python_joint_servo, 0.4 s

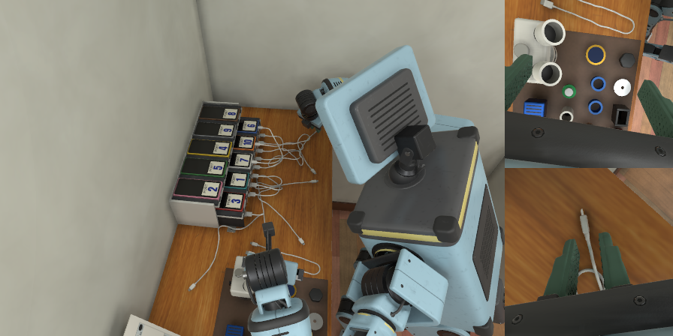R joints 112 56 -84 102 74 -108 151, 499 -388 37, -11 -36 -93, -96 30 0, 22. L joints 148 87 -76 125 129 -100 -26, 336 336 278, 11 -40 -91, -97 -25 0, 110. Torso joints 338. Base. Camera 181 655 1125, 33 -53 -78, -88 -47 -5
right.servo_j([1.963, 0.976, -1.474, 1.775, 1.287, -1.893, 2.638])
right.gripper.move(0.022)
left.servo_j([2.589, 1.513, -1.331, 2.176, 2.246, -1.737, -0.446])
left.gripper.move(0.110)
torso.move(0.338)
base.move(0.000, 0.000, 0.000)

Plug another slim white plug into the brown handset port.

right.servo_j([1.984, 1.020, -1.492, 1.793, 1.295, -1.875, 2.616])
left.servo_j([2.586, 1.515, -1.334, 2.179, 2.244, -1.734, -0.448])
torso.move(0.340)
